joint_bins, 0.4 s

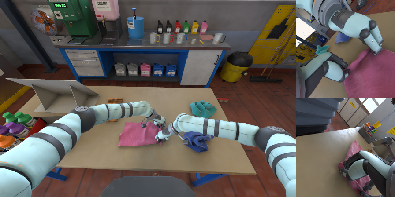R joints 46 45 -75 97 95 -47 -31, 355 -79 864, 0 0 -100, -4 100 0, 0, tips 15 37 101, 17 50 105, 4 48 105. L joints 65 15 -86 59 114 -41 -37, 449 -71 863, 0 0 -100, -4 100 0, 0, tips 15 -39 100, 18 -50 105, 3 -50 104. Torso joints 372. Base. Head 0 45. Camera 84 -1 1504, 69 0 -72, 0 -100 0

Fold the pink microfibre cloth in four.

140 139 129 150 130 119 149 0 128 128 128 128 128 128 128 127 128 143 145 123 160 119 131 159 0 128 128 128 128 128 128 128 128 128 128 128 128 128 128 128
